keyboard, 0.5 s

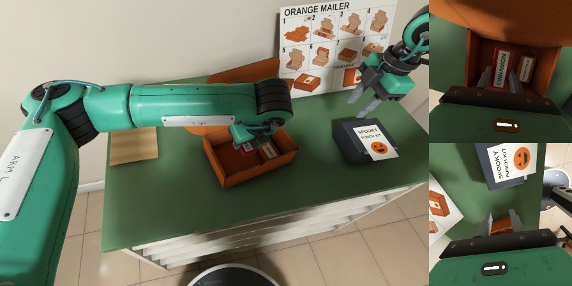R 368 431 407, -14 99 -1, 12 0 -99, 40. L 79 504 345, -12 96 25, 92 1 39, 39. Base. Camera 612, -1 83 56, 100 1 0

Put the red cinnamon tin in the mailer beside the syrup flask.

L> d21 f3 w11 x5
